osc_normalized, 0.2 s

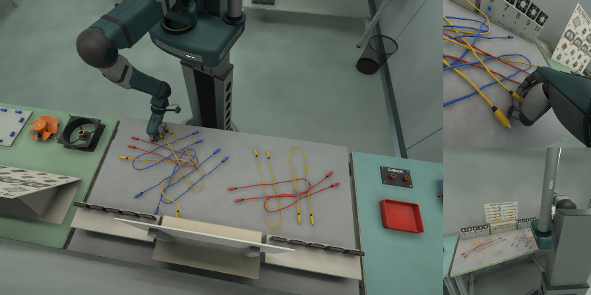R 369 20 -5, 4 16 -99, 98 -22 0, 2, tips 18 33 106, 19 57 107, 6 44 72. Base. Camera 683 533 943, -38 -22 -90, -48 88 -1

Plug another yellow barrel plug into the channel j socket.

[-0.004, -0.016, 0.000, -0.090, 0.011, 0.124, 0.99, -0.001, 0.009, -0.005, 0.000, 0.000, 0.000, 0.000, 0.000, -0.009, 0.000, 0.000, 0.000]
